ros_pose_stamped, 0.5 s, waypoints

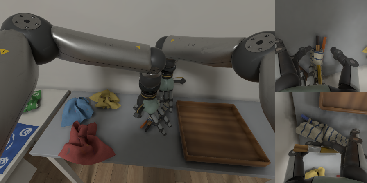R 662 -78 56, -1 0 -100, -99 -17 1, 0, tips 0 -8 129, 23 86 142, 0 9 131, -23 82 143. L 518 1 59, 0 2 -100, 51 86 1, 52, tips 0 36 145, 23 -101 131, 0 -34 147, -23 -102 129. Base. Camera 140 7 552, 75 7 -66, 9 -100 0
right_pose: {position: {x: 0.6619, y: -0.0783, z: 0.0556}, orientation: {x: 0.764, y: -0.645, z: -0.001, w: 0.003}}
right_gripper: {position: 0.0000}
right_thumb: {thumb_x: 0.0000, thumb_y: -0.0080, thumb_z: 0.1291}
right_index: {index_x: 0.0230, index_y: 0.0862, index_z: 0.1418}
right_middle: {middle_x: 0.0000, middle_y: 0.0092, middle_z: 0.1308}
right_ring: {ring_x: -0.0230, ring_y: 0.0824, ring_z: 0.1430}
left_pose: {position: {x: 0.5181, y: 0.0015, z: 0.0593}, orientation: {x: -0.263, y: -0.965, z: -0.008, w: 0.001}}
left_gripper: {position: 0.0525}
left_thumb: {thumb_x: 0.0000, thumb_y: 0.0363, thumb_z: 0.1448}
left_index: {index_x: 0.0230, index_y: -0.1010, index_z: 0.1307}
left_middle: {middle_x: 0.0000, middle_y: -0.0339, middle_z: 0.1465}
left_ring: {ring_x: -0.0230, ring_y: -0.1025, ring_z: 0.1292}
base: {forward: 0.0000, left: 0.0000, turn_left: 0.000}

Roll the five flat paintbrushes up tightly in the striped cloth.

right_pose: {position: {x: 0.6620, y: -0.0783, z: 0.0556}, orientation: {x: 0.764, y: -0.645, z: -0.001, w: 0.004}}
right_gripper: {position: 0.0005}
right_thumb: {thumb_x: 0.0000, thumb_y: -0.0056, thumb_z: 0.1277}
right_index: {index_x: 0.0230, index_y: 0.0915, index_z: 0.1379}
right_middle: {middle_x: 0.0000, middle_y: 0.0040, middle_z: 0.1280}
right_ring: {ring_x: -0.0230, ring_y: 0.0828, ring_z: 0.1429}
left_pose: {position: {x: 0.5153, y: -0.0007, z: 0.0212}, orientation: {x: -0.263, y: -0.965, z: -0.004, w: 0.000}}
left_gripper: {position: 0.0524}
left_thumb: {thumb_x: 0.0000, thumb_y: 0.0361, thumb_z: 0.1450}
left_index: {index_x: 0.0230, index_y: -0.1028, index_z: 0.1290}
left_middle: {middle_x: 0.0000, middle_y: -0.0337, middle_z: 0.1466}
left_ring: {ring_x: -0.0230, ring_y: -0.1025, ring_z: 0.1295}
